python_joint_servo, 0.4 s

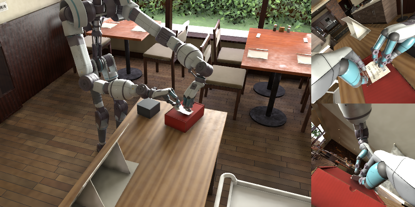R joints 29 5 -27 83 -38 -9 51, 829 58 118, 77 27 -58, 55 18 82, 0, tips 22 44 153, 30 59 154, 6 62 154. L joints 80 11 -60 27 93 -69 -72, 907 83 126, 0 0 -100, -24 97 0, 20, tips 22 -38 153, 30 -78 155, 6 -78 154. Torso joints 555. Base. Camera 1912 -1015 1111, -65 53 -54, 64 77 -1
right.servo_j([0.510, 0.080, -0.474, 1.445, -0.663, -0.164, 0.882])
right.gripper.move(0.000)
right.move_thumb(0.022, 0.044, 0.153)
right.move_index(0.030, 0.059, 0.154)
right.move_middle(0.006, 0.062, 0.154)
left.servo_j([1.390, 0.185, -1.041, 0.470, 1.629, -1.201, -1.256])
left.gripper.move(0.020)
left.move_thumb(0.022, -0.038, 0.153)
left.move_index(0.030, -0.078, 0.155)
left.move_middle(0.006, -0.078, 0.154)
torso.move(0.555)
base.move(0.000, 0.000, 0.000)

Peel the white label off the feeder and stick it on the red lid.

right.servo_j([0.513, 0.079, -0.473, 1.440, -0.662, -0.161, 0.883])
right.move_thumb(0.023, 0.052, 0.150)
right.move_index(0.029, 0.054, 0.152)
right.move_middle(0.006, 0.060, 0.153)
left.servo_j([1.369, 0.138, -1.024, 0.382, 1.623, -1.170, -1.321])
left.move_middle(0.006, -0.078, 0.155)
